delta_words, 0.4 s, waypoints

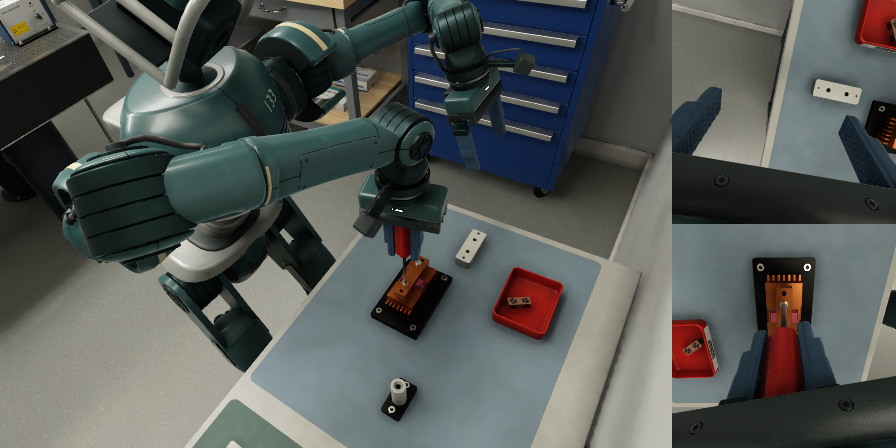R 31 540 438, -1 100 -1, -93 0 37, 24. L 195 529 646, 26 95 -19, -58 0 -82, 102. Base. Camera 704, -10 73 68, 99 13 0

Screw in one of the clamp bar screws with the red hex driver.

R up 4 ccw 47 tipleft 1 close 24 L left 1 near 1 B500500500
